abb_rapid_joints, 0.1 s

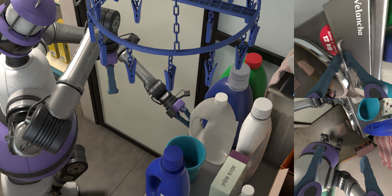R joints 158 35 -112 98 -34 104 -121, 331 -180 509, 0 0 -100, 0 -100 0, 100. L joints 63 15 -94 64 -141 8 -55, 652 -42 6, 58 -67 -46, 32 -33 89, 6. Torso joints 188. Camera 306 -1061 1415, 10 65 -76, 99 -17 -2
T_ROB_R: MoveAbsJ [158.1,35.3,-112.5,98.2,-34.5,103.8,-121.3], vmax, fine, tool0;
T_ROB_R: g_MoveTo 100.0;
T_ROB_L: MoveAbsJ [63.4,15.0,-94.3,64.2,-140.6,7.9,-55.0], vmax, fine, tool0;
T_ROB_L: g_MoveTo 5.8;
Set_torso [188.0];

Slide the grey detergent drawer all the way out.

T_ROB_L: MoveAbsJ [60.2,19.8,-90.4,71.0,-144.1,10.6,-55.6], vmax, fine, tool0;
T_ROB_L: g_MoveTo 0.0;
